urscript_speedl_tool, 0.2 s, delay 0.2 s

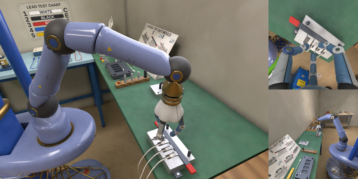R 90 449 395, -6 100 3, 44 5 -90, 30, tips 0 -22 147, 23 13 148, -19 11 147. Base. Camera 532, -2 55 83, 100 4 0

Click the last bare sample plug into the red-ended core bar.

speedl(in_tool([0.050, -0.127, -0.052, -0.43, 0.41, -1.13]), a=5)
rq_move(206)
set_thumb([0.000, 0.000, 0.000])
set_index([0.000, 0.000, 0.000])
set_middle([0.000, 0.000, 0.000])
set_base([0.000, 0.000, 0.00])
